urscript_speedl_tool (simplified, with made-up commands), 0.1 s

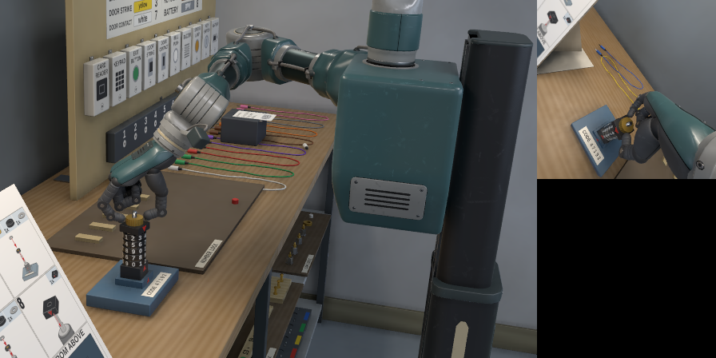R -190 477 1136, 0 100 0, -97 0 -25, 17, tips 11 25 107, 17 69 108, 6 45 62, -10 43 56, -22 42 50. Base. Camera 605, 2 32 95, 100 -6 0

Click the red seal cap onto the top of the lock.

speedl(in_tool([0.000, 0.000, 0.000, 0.01, -0.03, 0.27]), a=5)
rq_move(204)
set_thumb([0.021, 0.004, 0.000])
set_index([0.000, 0.000, 0.000])
set_middle([0.000, -0.005, 0.030])
set_ring([0.000, -0.006, 0.020])
set_little([0.003, -0.010, 0.025])
set_base([0.000, 0.000, 0.00])
